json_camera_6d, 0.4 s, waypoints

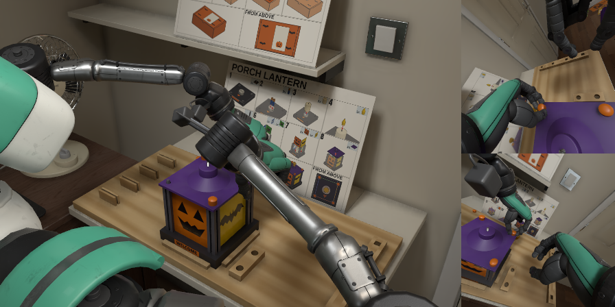R 43 61 829, -3 72 70, 65 -51 56, 19, tips 15 28 124, 24 61 126, 7 63 125, -10 40 66, -21 39 60. L 36 34 978, 0 85 52, -99 -7 11, 9, tips 20 -35 124, 24 -60 126, 6 -57 125, -10 -43 56, -22 -42 51. Base. Camera 1556, 0 -86 -52
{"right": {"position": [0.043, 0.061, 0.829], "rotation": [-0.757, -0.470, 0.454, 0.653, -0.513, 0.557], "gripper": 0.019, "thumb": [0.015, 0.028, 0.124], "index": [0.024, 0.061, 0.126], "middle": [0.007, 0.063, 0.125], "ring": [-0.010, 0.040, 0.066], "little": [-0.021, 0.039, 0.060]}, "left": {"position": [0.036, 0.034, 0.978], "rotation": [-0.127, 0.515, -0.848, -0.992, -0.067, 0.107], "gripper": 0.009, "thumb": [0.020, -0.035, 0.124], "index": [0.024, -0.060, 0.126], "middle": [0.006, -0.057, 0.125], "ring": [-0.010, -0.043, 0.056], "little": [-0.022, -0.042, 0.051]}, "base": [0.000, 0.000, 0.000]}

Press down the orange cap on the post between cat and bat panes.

{"right": {"position": [-0.004, 0.050, 0.903], "rotation": [-0.616, -0.636, 0.464, 0.788, -0.492, 0.371], "gripper": 0.005, "thumb": [0.015, 0.034, 0.124], "index": [0.024, 0.051, 0.125], "middle": [0.007, 0.055, 0.125], "ring": [-0.010, 0.041, 0.065], "little": [-0.021, 0.040, 0.060]}, "left": {"position": [0.036, 0.035, 0.979], "rotation": [-0.441, 0.465, -0.767, -0.897, -0.221, 0.382], "gripper": 0.000, "thumb": [0.013, -0.047, 0.120], "index": [0.022, -0.051, 0.123], "middle": [0.006, -0.053, 0.123], "ring": [-0.011, -0.043, 0.056], "little": [-0.022, -0.042, 0.050]}, "base": [0.000, 0.000, 0.000]}
